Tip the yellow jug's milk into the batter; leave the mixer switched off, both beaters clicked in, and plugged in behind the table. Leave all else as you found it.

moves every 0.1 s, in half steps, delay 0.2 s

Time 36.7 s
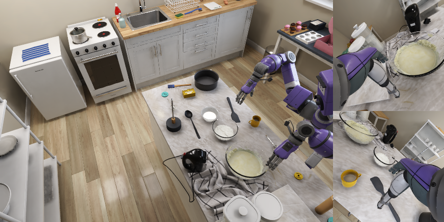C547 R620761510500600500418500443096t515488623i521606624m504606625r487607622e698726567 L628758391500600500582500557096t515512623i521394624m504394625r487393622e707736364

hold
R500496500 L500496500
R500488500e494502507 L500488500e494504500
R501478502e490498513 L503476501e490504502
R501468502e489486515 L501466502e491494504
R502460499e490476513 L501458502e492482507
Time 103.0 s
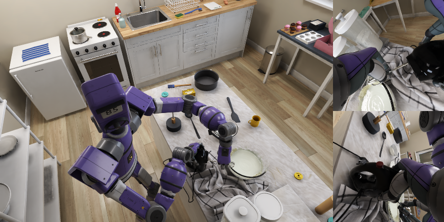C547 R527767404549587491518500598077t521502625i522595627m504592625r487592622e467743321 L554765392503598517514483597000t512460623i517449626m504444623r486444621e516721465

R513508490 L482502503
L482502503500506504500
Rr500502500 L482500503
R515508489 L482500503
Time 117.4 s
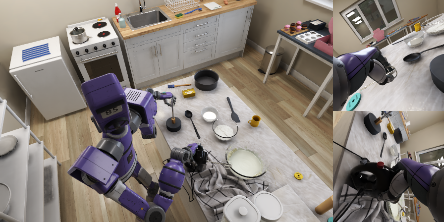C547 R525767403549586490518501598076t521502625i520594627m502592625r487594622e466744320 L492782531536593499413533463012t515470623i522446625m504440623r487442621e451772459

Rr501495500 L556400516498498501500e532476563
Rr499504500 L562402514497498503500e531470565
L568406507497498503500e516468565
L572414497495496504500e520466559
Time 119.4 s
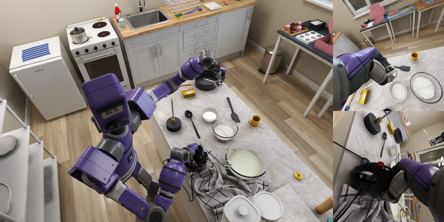C547 R525767403549586490518501598076t521502625i520594627m502592625r487590622e466744320 L571714498503597474425485436011t516470623i522446625m504440623r488443621e493712500

L554484409483488518500e575462430
L545486399482484520500e568460429
Rt504555486r501493500 L535492391479482524500e554454437
Rr502493500 L522502390479482524500e537452453
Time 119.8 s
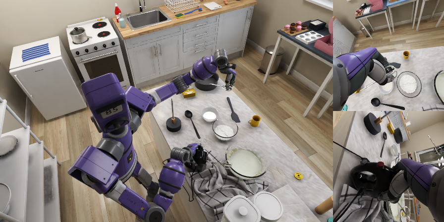C547 R525767403549586490518501598076t522502625i520594627m502592625r486594622e466744320 L581710479493592462435467432011t516470623i522446625m504440623r488443621e508703487

L513506389479482524500e528456458
Rt505555486r499504499 L509516389479482524500e527468455
L509524389480482525500t500485496e528480447
L508530393481482523500e523486452
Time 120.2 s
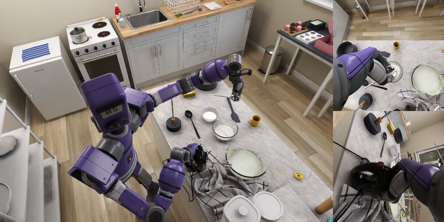C547 R525767403549586490518501598076t521502625i520594627m502592625r487591622e466744320 L584712455483583447453446430011t516470623i522446625m504440623r488443621e516695477

Rt504555486r501499500 L505544401482484520500e518496460
Rr502496501 L502554404485488517500e514510466
L500566409488490513500e514526466
Rr500501500 L499576412488490513500e512540465
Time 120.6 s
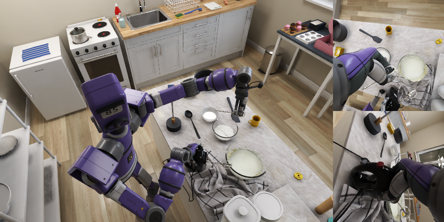C547 R525767403549586490518501598076t521502625i520594627m502592625r487592621e466744320 L585720433478573435470432434012t515470623i522446624m504440623r488443621e520694468

L499576414487490512500e511540463
Rt505555486i501477501r498501500 L498586415490490513500
Rt504555486i500477501r500498500 L497580419490490513500
L496582422489492511500
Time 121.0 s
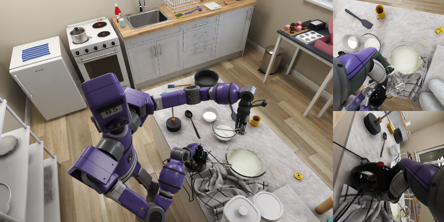C547 R525767403549586490518501598076t521502625i520594627m502592625r487593622e466744320 L584736414476565428482424438012t515470623i522446624m504440623r488443621e522702459

L494588427489492511500
Rt505555486i501477501r499503500 L488592444494494507500
L485588463
Rt504555486i500477501r501502500 L486574476
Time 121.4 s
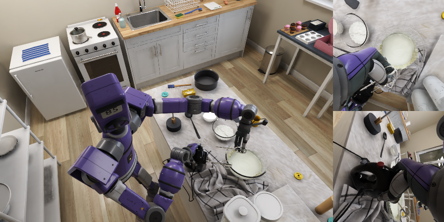C547 R525767403549586490518501598076t521502625i520594627m502592625r487592622e466744320 L583754398476558422491419442012t515470623i522446624m504440623r488443621e523712451

Rr501493500 L489548485r501505498
L493526494
Rr500498500
Rt505555486i501477501r499504500
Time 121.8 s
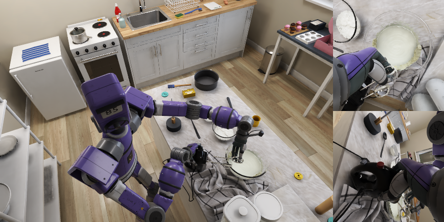C547 R525767403549586490518501598076t521502625i520594627m502592625r487590622e466744320 L581766395476558422491419442011t515470623i522447624m504440623r488443621e521718450

hold
Ri500477501r500502500 L498500501501502502500
Rr501494500 L484502504501506508500
L472504505503510514500
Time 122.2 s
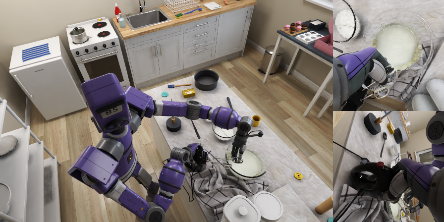C547 R525767403549586490518501598076t522502625i521594627m502592625r486594622e466744320 L580766395476558423491419442011t515470623i522447624m504440623r488443621e521718450

Rt504555486r501498500 L469504508
Rt505555486i501477501r499504500 L474500506
L479500506e494504528
Rt504555486i500477501r500502500 L483500505e496500523
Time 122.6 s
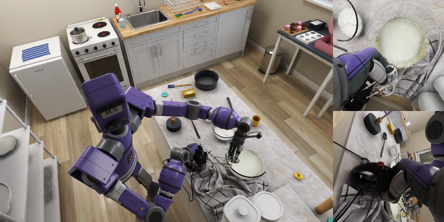C547 R525767403549586490518501598076t521502625i520594627m502592625r487592622e466744320 L575766396469558425493420441011t515470623i522447624m504440623r488443621e520719452

Rr501493500 L486500502
L486502503
Rr501498500 L486498503
Rt505555486i501477501r499504500 L486500503499500503500
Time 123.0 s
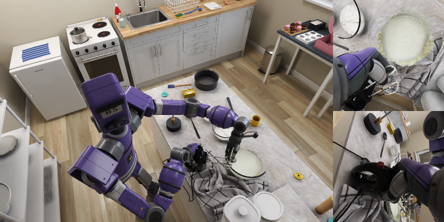C547 R525767403549586490518501598076t521502625i520594627m502592625r487590622e466744320 L571767397469558425493420441011t515470623i522447624m504440623r488443621e519720457

L490500502
Rt504555486i500477501r500502500
Rr501493500
hold
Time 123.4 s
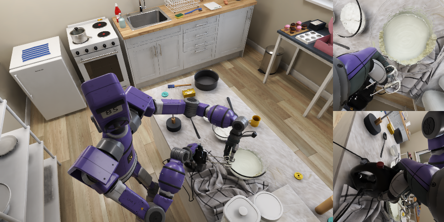C547 R524767403549586491518501598076t522502625i521594628m503592625r487594622e466744320 L570766397468557424494419441011t516470623i522447624m504441623r488443621e519720458

Rr500498500
R503506501t505555486i500477501m501487499r499504500 L492500501
R504506500 L488500503
R506506500 L486502503500498500500
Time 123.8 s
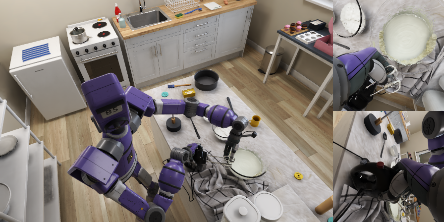C547 R524767403549587491518501598076t522502625i521594627m503592625r487591622e466744320 L570766397468557424494419441011t516470623i522447624m504441623r488443621e519720459

R506506500t504555486r501493500 L486502503
R508506499 L488502503
R512506497r501496500 L486502503
Rr499505500 L484502502501498502500t497484495i498510496r500505498
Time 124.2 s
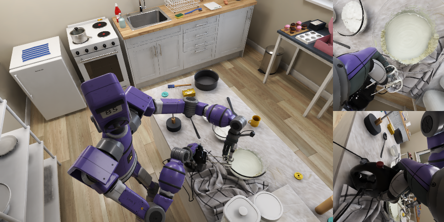C547 R525767403549587491517501598076t523501624i522594628m503591625r487590622e467743321 L568766398469557424494419441011t517470623i522447624m504441623r489443621e518721461

R514506497 L484502502
Rr500503500
R513508495t496556487i498476501r501493500
L491504499t494485496i500509497
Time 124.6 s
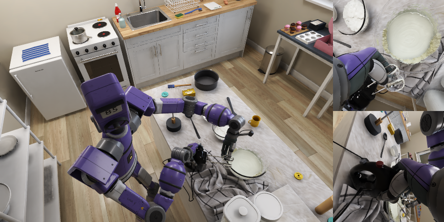C547 R525767403549587491517501599076t524501624i523594628m504591625r487594622e467743321 L567766399470558424495419441011t518470623i520447624m504441623r488443621e517721463

Rm500487499r501496500
Ri498476501r500504500
R517506493 L489504500t494485496i499511496
R519506494 L487504501500498500500
